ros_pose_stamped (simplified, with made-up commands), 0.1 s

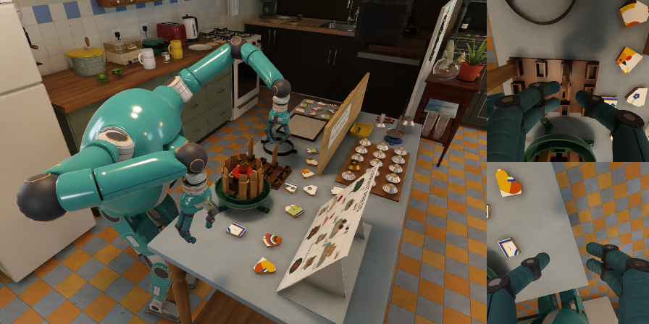R 375 -356 185, 1 0 -100, -52 -86 0, 45, tips 0 -32 145, 12 31 147, -12 31 147. L 499 249 145, 0 0 -100, 96 -29 0, 19, tips 0 18 145, 12 -17 146, -12 -17 146. Base. Camera 622 -883 803, -19 80 -57, 97 24 1
right_pose: {position: {x: 0.3753, y: -0.3555, z: 0.1852}, orientation: {x: 0.964, y: -0.268, z: 0.003, w: 0.000}}
right_gripper: {position: 0.0453}
right_thumb: {thumb_x: 0.0000, thumb_y: -0.0317, thumb_z: 0.1454}
right_index: {index_x: 0.0115, index_y: 0.0307, index_z: 0.1468}
right_middle: {middle_x: -0.0115, middle_y: 0.0308, middle_z: 0.1469}
left_pose: {position: {x: 0.4994, y: 0.2488, z: 0.1446}, orientation: {x: 0.802, y: 0.597, z: -0.003, w: 0.000}}
left_gripper: {position: 0.0186}
left_thumb: {thumb_x: 0.0000, thumb_y: 0.0184, thumb_z: 0.1451}
left_index: {index_x: 0.0115, index_y: -0.0175, index_z: 0.1463}
left_middle: {middle_x: -0.0115, middle_y: -0.0171, middle_z: 0.1462}
base: {forward: 0.0000, left: 0.0000, turn_left: 0.000}

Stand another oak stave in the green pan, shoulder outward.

right_pose: {position: {x: 0.3754, y: -0.3558, z: 0.1848}, orientation: {x: 0.964, y: -0.268, z: 0.003, w: 0.000}}
right_gripper: {position: 0.0451}
right_thumb: {thumb_x: 0.0000, thumb_y: -0.0310, thumb_z: 0.1449}
right_index: {index_x: 0.0115, index_y: 0.0306, index_z: 0.1469}
right_middle: {middle_x: -0.0115, middle_y: 0.0307, middle_z: 0.1470}
left_pose: {position: {x: 0.4993, y: 0.2483, z: 0.1204}, orientation: {x: 0.802, y: 0.598, z: 0.000, w: -0.001}}
left_gripper: {position: 0.0187}
left_thumb: {thumb_x: 0.0000, thumb_y: 0.0181, thumb_z: 0.1452}
left_index: {index_x: 0.0115, index_y: -0.0182, index_z: 0.1464}
left_middle: {middle_x: -0.0115, middle_y: -0.0174, middle_z: 0.1462}
base: {forward: -0.0001, left: -0.0002, turn_left: 0.000}
